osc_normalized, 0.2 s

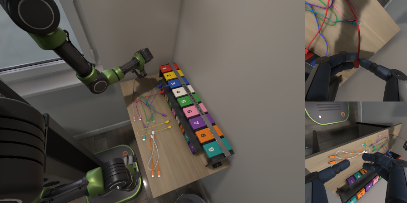R 231 -157 173, 24 53 -81, -1 84 54, 25, tips 0 -21 130, 12 21 131, -12 21 131. L 431 452 113, 0 0 -100, -56 83 0, 6, tips 0 15 128, 12 -5 130, -12 -11 130. Base. Camera 258 -328 910, 20 54 -82, 94 -33 1

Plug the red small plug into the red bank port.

[0.000, 0.000, 0.000, 0.000, 0.000, 0.000, 0.61, 0.000, 0.000, 0.000, 0.000, 0.000, 0.000, 0.000, 0.000, 0.000, 0.183, -0.026, 0.158, 0.000, -0.002, -0.234, 1.00, 0.000, 0.000, 0.000, 0.000, 0.000, 0.000, 0.000, 0.000, 0.000, 0.000, 0.000, 0.000]
